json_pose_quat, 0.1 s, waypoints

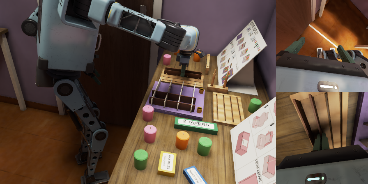R 518 -218 830, 0 0 -100, -59 -81 0, 3. L 138 196 638, 52 -16 -84, -18 -98 7, 110. Base. Camera -141 -1168 1447, 32 77 -55, 93 -37 3
{"right": {"position": [0.518, -0.218, 0.830], "rotation": [0.002, -0.951, 0.308, -0.002], "gripper": 0.003}, "left": {"position": [0.138, 0.196, 0.638], "rotation": [0.061, 0.956, -0.078, 0.278], "gripper": 0.110}, "base": [0.000, 0.000, 0.000]}

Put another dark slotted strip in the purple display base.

{"right": {"position": [0.515, -0.220, 0.858], "rotation": [0.003, -0.950, 0.313, -0.003], "gripper": 0.000}, "left": {"position": [0.139, 0.196, 0.638], "rotation": [0.062, 0.956, -0.078, 0.276]}}
